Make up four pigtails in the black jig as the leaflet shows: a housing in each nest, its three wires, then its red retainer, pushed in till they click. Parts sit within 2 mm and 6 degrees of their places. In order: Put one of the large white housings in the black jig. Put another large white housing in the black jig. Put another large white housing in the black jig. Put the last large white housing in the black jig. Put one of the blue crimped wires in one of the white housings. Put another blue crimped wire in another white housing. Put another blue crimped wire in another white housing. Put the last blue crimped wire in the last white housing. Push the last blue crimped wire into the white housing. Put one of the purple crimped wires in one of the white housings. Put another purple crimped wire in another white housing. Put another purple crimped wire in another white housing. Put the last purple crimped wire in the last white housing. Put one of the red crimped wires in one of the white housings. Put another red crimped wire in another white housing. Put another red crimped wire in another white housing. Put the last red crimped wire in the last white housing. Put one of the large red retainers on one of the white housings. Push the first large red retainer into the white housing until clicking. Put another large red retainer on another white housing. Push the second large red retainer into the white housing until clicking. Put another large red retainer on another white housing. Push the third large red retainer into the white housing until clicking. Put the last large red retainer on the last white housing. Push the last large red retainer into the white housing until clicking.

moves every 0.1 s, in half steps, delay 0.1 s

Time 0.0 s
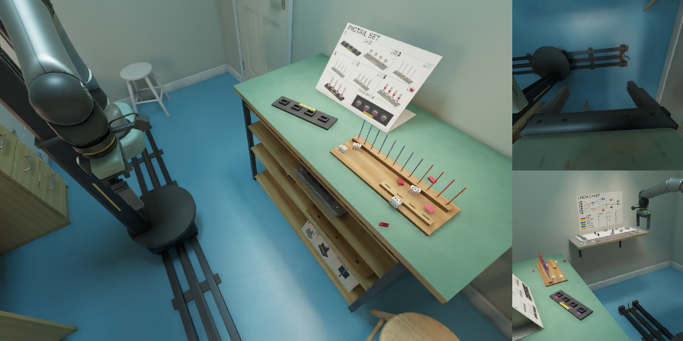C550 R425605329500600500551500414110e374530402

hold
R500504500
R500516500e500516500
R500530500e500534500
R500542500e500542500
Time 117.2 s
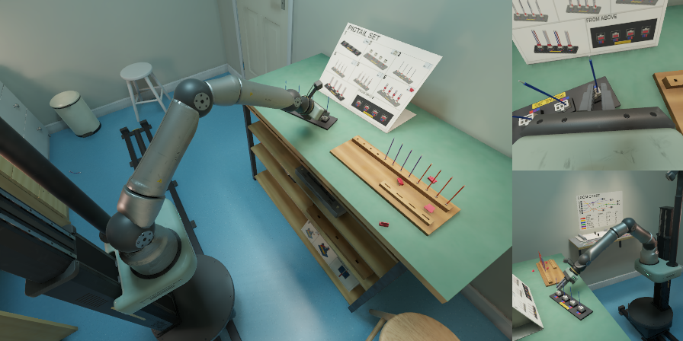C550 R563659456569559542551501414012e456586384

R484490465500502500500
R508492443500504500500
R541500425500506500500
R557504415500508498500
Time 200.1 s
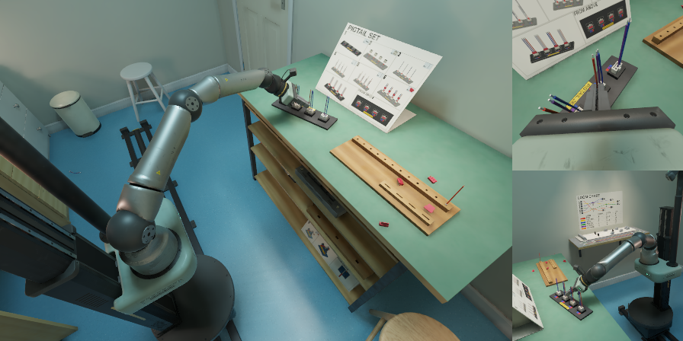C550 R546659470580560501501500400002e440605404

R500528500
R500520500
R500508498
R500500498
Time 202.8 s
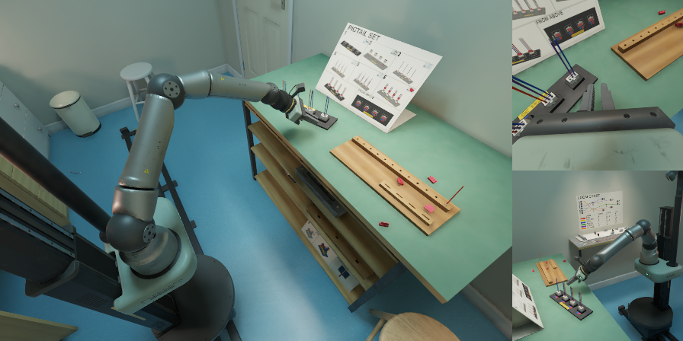C550 R555658438580560502503500400012e436586395

R558502413
R560502413
R562502412500498498500
R562502412
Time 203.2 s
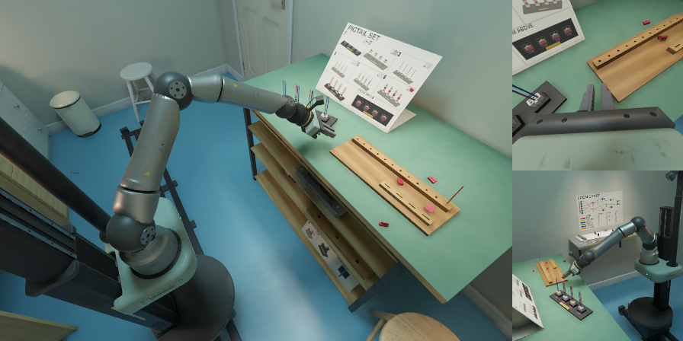C550 R568658418581559503504500400012e444583389

R560502413500498498500
R561500415
R563500414502498500500
R563502414
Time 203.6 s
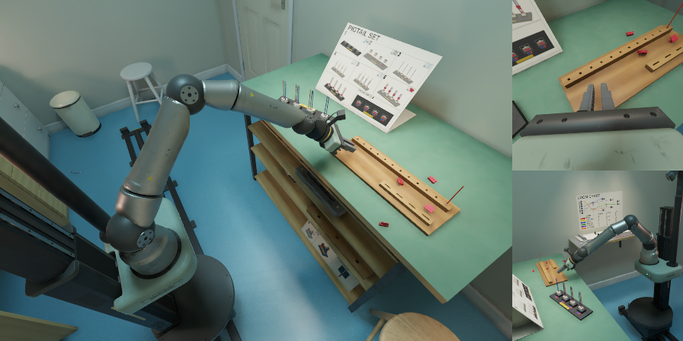C550 R582659399581558504505500400012e456581380

R562502412500498498500
R565500416
R568500419500498498500
R573500422
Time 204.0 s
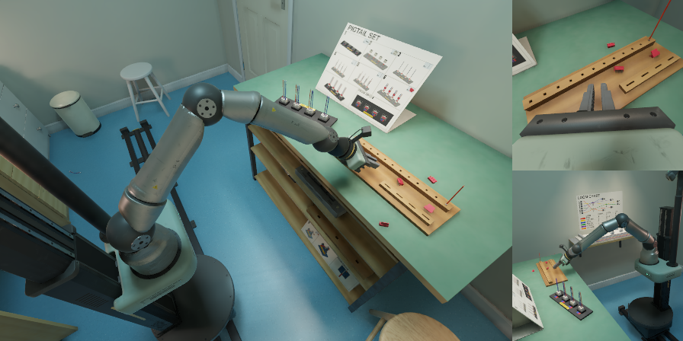C550 R596659380582557505507499400012e470581366

R573502424502498500500
R575502424
R575502426500498498500
R576502428500496498500
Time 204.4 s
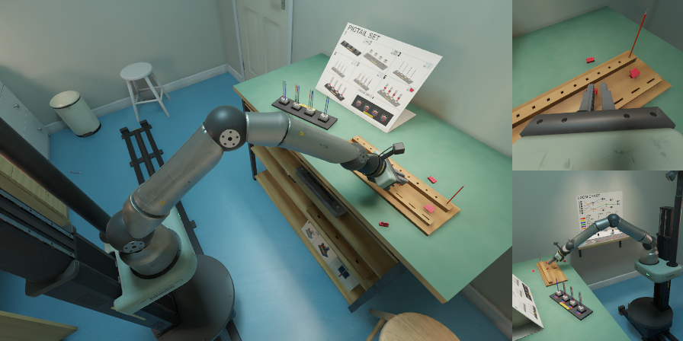C550 R613659364582557506508500400012e484586347

R574502426e558546393
R572500426502498498500e551556400
R558500446e539554428
R540502466e527544455
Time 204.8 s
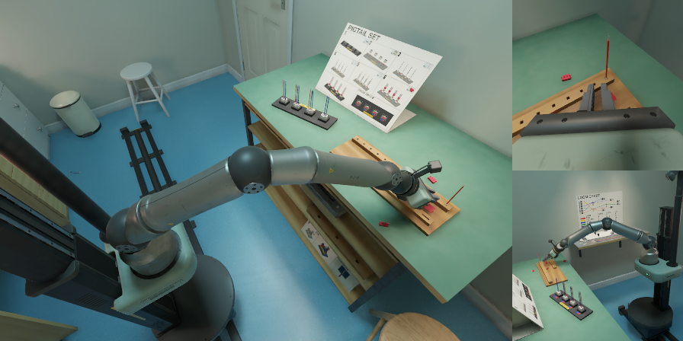C550 R628660349582556508509500400012e495598327

R519500485
hold
R500500502
hold
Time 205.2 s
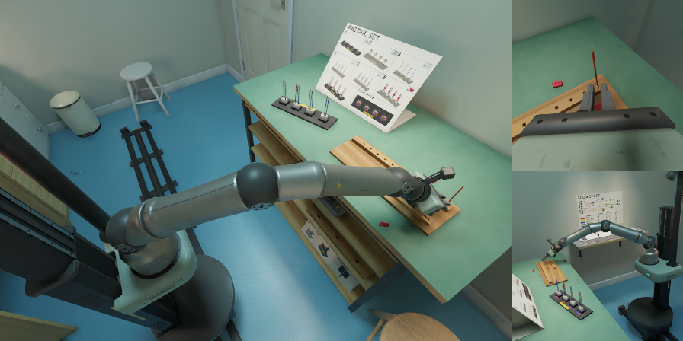C550 R630659347583556508509500400012e497601324

hold
hold
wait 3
R508500500
R515500503
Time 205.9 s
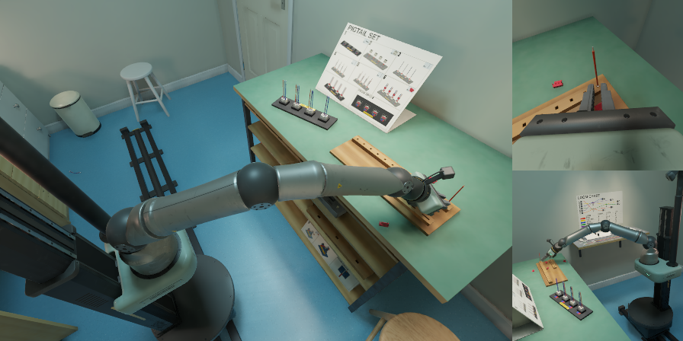C550 R631659347583556508510500400012e497602324

R516504500
R513502501
R506502501
hold
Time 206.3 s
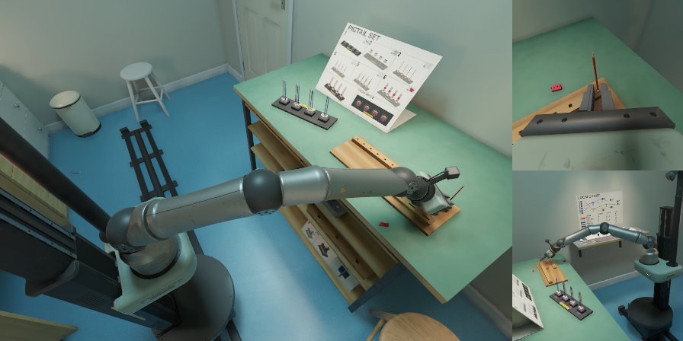C550 R634660347582556508509500400012e499606324

hold
R500500500500500500488
hold
hold
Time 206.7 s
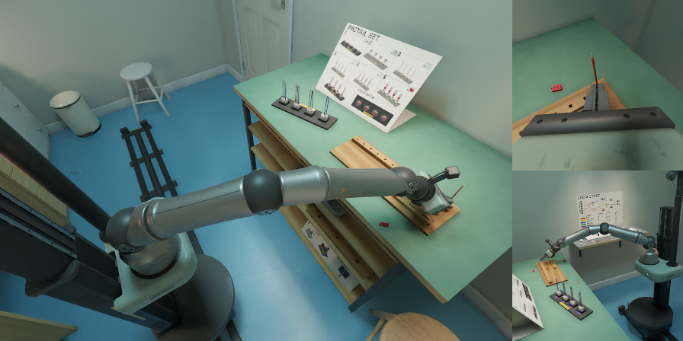C550 R634660347583556508509500400002e499606324

hold
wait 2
R500488500
R500478498
R500474498
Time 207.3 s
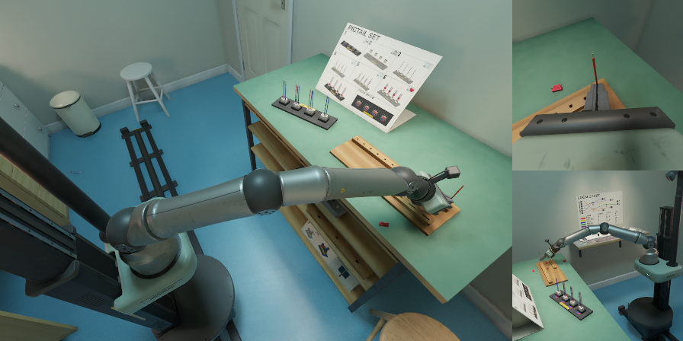C550 R634658347583556508509500400002e499605323

R496476501
R483472506
R467472516
R442482536
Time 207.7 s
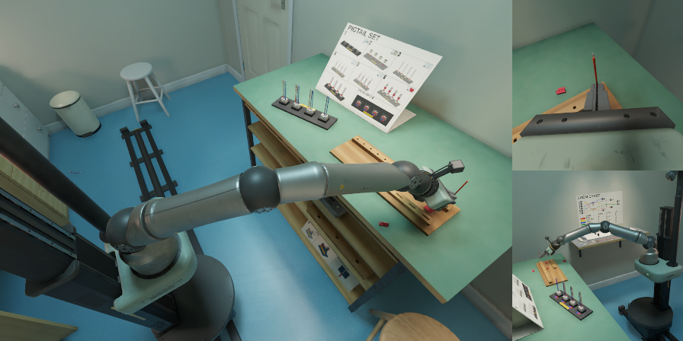C550 R631652348583556508509500400002e496598324

R423496548498502502500
R412500555
R412502555500504502500
R412502557
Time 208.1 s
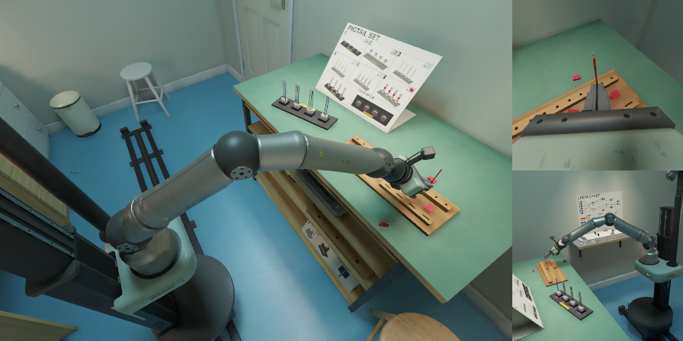C550 R614651358582556507509500400002e482581340

R412500557
R412500557498502502500
R415500560
R424502571500504502500
